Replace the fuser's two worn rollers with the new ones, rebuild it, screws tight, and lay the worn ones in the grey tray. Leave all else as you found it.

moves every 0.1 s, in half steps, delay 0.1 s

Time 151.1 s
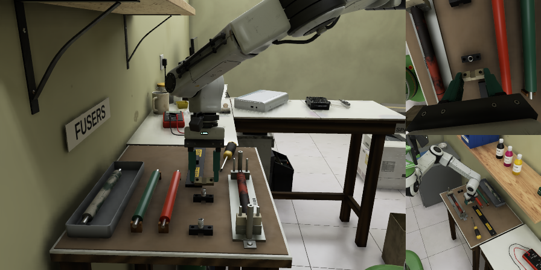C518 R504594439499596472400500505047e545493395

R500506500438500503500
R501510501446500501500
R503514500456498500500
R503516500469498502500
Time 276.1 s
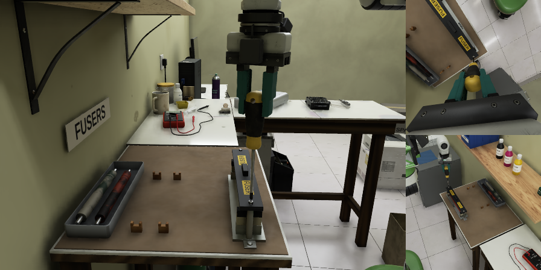C518 R526539390500600500593500464031e605484367

R500506500500428500500
R501512499500480500500
R500510500500542500500
R501504501500590500500
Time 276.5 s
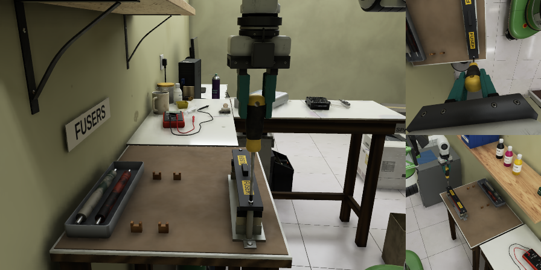C518 R526540390500600500600500501031e605484367

R501504501500614500500e500494500
R501504501500620500500
R503504500500622500500
R503502500500622500500e503500500
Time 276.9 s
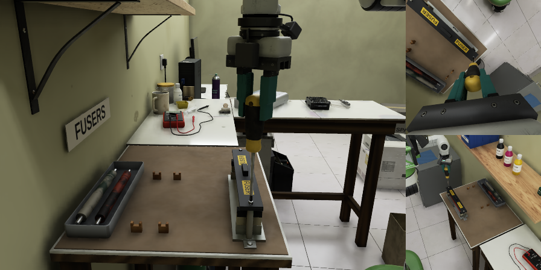C518 R526540390500600500571500429031e605483367

R503504500500620500500
R501504499500620500500e500492500
R501504499500620500500
R501502499500620500500
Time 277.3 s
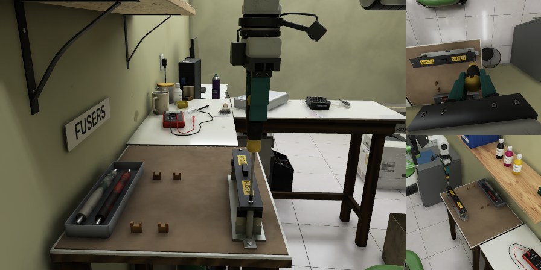C518 R526540390500600500492500400031e605483367

R500502500500620500500e500498500
R501504499500620500500
R501502499500620500500e500496500
R501502499500618500500
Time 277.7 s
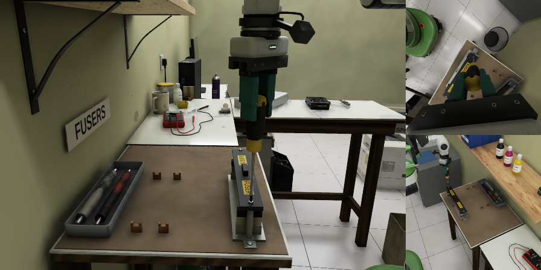C518 R526540390500600500419500441031e605482367

R500502500500618500500e500496500
R500504500500618500500
R499502499500620500500e497492500
R499502499500620500500
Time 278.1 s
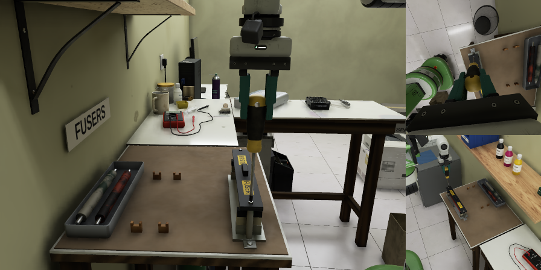C518 R526540389500600500402500522031e606482367

R500502500500618500500
R500504500499618501500e500496500
R500504500500618500500
R499504501500612500500
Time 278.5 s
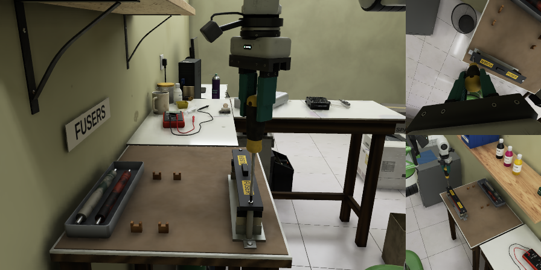C518 R526540389500600500453500588031e605481367

R500504500500572500500
R500504500500528500500
hold
hold
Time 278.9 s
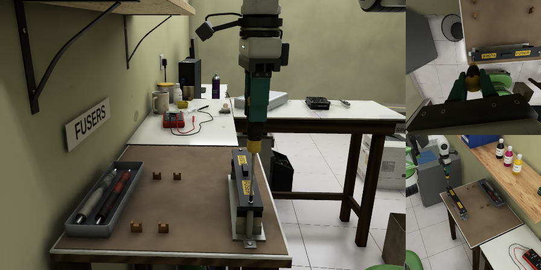C518 R526540389500600500494500600031e605481367

R500496500
R500488500500492500500e499484499
R503488500500452500500
R503494500500408500500
R503500500500386500500e504500499
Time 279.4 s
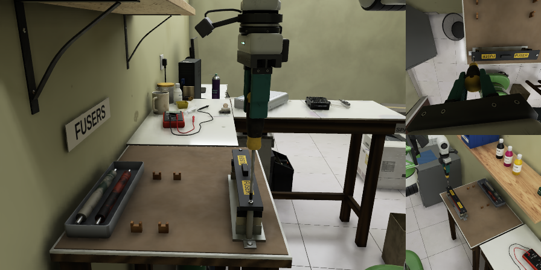C518 R526539389500600500481500598031e605479367

R500498500500382500500
R500498500500382500500
R501498501500382500500e500500500
R501498501500380500500
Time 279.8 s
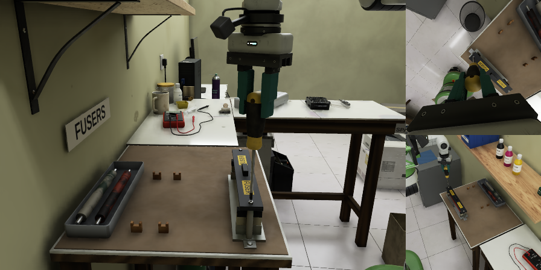C518 R526539389500600500414500551031e605480367

R501498501500380500500e500496500
R501500501500382500500
R501498501500382500500e500498500
R501500501500380500500
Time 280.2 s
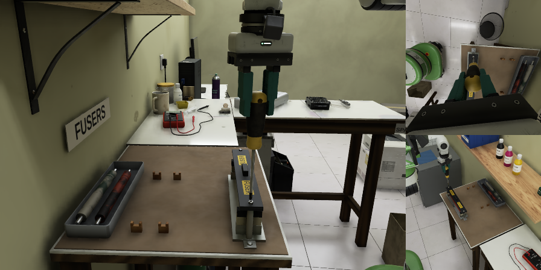C518 R526539390500600500405500469031e606480367

R500498503501380499500e497498500
R500498503501382499500
R499498501500382500500e497496500
R499500501500382500500
